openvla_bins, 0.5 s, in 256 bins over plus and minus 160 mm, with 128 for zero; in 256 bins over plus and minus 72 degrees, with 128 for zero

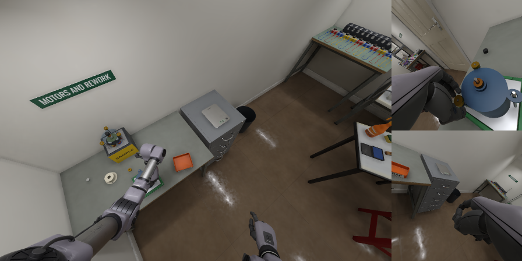R 260 451 631, 0 50 87, 31 -82 47, 0, tips 32 78 94, 26 110 121, 5 41 64, -11 37 59, -27 36 54. L -276 299 882, 0 50 87, -1 -87 50, 30, tips 15 -24 124, 22 -69 126, 5 -69 125, -11 -40 66, -27 -37 59. Base. Camera 1019, 0 -50 -87

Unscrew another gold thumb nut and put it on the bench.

128 128 128 128 128 128 0 128 128 128 128 128 128 128 128 128 128 128 128 128 128 128 128 128 128 128 126 124 41 128 122 128 127 135 127 128 134 128 128 128 128 128 128 128 128 128 128
